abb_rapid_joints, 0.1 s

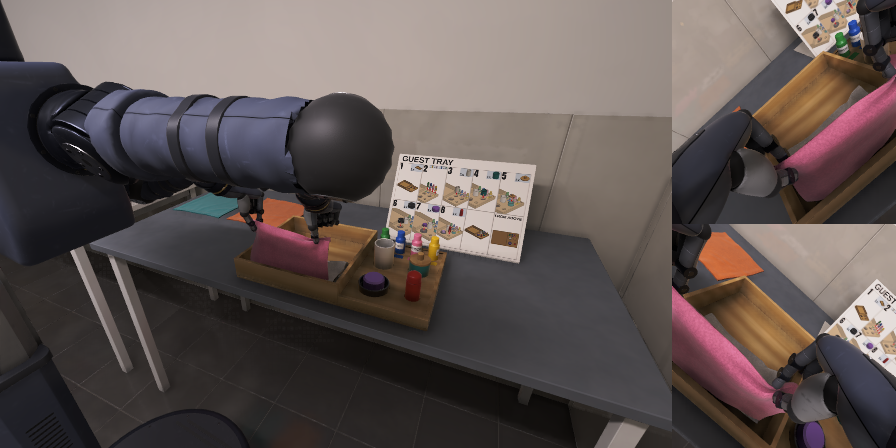R joints 29 93 -56 132 46 -32 47, 409 -315 167, 6 9 -99, 96 27 8, 0, tips 13 39 124, 21 53 125, 6 45 62, -10 43 56, -22 42 51. L joints 49 -1 -79 111 10 -105 79, 398 -136 168, 6 -8 -99, -99 15 -8, 0, tips 15 -37 125, 18 -52 126, 7 -45 63, -10 -43 56, -22 -42 51. Torso joints 761. Base. Camera -176 -688 534, 79 43 -43, 47 -88 -2
T_ROB_R: MoveAbsJ [29.3,93.4,-55.6,132.1,46.2,-32.2,47.1], vmax, fine, tool0;
T_ROB_R: g_MoveTo 0.0;
T_ROB_R: Set_thumb [12.7,39.1,123.8];
T_ROB_R: Set_index [20.9,53.0,125.0];
T_ROB_R: Set_middle [6.4,45.1,62.5];
T_ROB_R: Set_ring [-9.8,42.5,55.9];
T_ROB_R: Set_little [-21.8,41.8,51.1];
T_ROB_L: MoveAbsJ [48.8,-1.1,-79.2,110.9,9.6,-104.8,78.7], vmax, fine, tool0;
T_ROB_L: g_MoveTo 0.0;
T_ROB_L: Set_thumb [15.3,-36.6,125.3];
T_ROB_L: Set_index [17.6,-51.7,125.8];
T_ROB_L: Set_middle [6.6,-45.2,62.6];
T_ROB_L: Set_ring [-10.0,-43.2,55.7];
T_ROB_L: Set_little [-21.9,-42.0,50.8];
Set_torso [761.0];
Set_base [0.0,0.0,0.0];

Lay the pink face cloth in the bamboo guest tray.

T_ROB_R: MoveAbsJ [28.6,92.1,-56.1,130.8,46.3,-32.4,46.1], vmax, fine, tool0;
T_ROB_R: Set_thumb [17.0,55.8,117.6];
T_ROB_R: Set_index [19.3,38.5,118.8];
T_ROB_R: Set_ring [-9.8,42.4,56.0];
T_ROB_R: Set_little [-21.3,41.3,51.3];
T_ROB_L: MoveAbsJ [47.8,-0.5,-79.4,109.9,10.0,-102.8,79.2], vmax, fine, tool0;
T_ROB_L: Set_thumb [17.1,-58.3,117.5];
T_ROB_L: Set_index [20.2,-30.5,116.3];
T_ROB_L: Set_middle [6.6,-44.4,62.7];
T_ROB_L: Set_ring [-10.2,-43.5,55.5];
T_ROB_L: Set_little [-21.3,-41.5,51.3];
